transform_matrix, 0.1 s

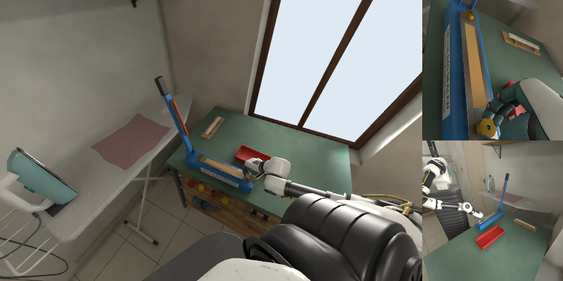R 310 -432 96, 0 0 -100, 100 -6 0, 19, tips 15 28 124, 25 62 126, 6 61 125, -10 42 56, -22 42 51. Base. Head -33 46. Camera 58 -50 792, 58 -37 -72, -54 -84 0
matrix: 0.064 0.998 0.004 0.310 0.998 -0.064 -0.001 -0.432 0.000 0.004 -1.000 0.096; gripper: 0.019; thumb: 0.015 0.028 0.124; index: 0.025 0.062 0.126; middle: 0.006 0.061 0.125; ring: -0.010 0.042 0.056; little: -0.022 0.042 0.051
base: 0.000 0.000 0.000
head: -0.569 0.808

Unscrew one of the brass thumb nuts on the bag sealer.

matrix: -0.232 0.973 -0.005 0.309 0.973 0.232 0.005 -0.433 0.006 -0.003 -1.000 0.096; gripper: 0.004; thumb: 0.017 0.048 0.117; index: 0.022 0.047 0.121; middle: 0.006 0.052 0.121; ring: -0.011 0.043 0.056; little: -0.021 0.042 0.051
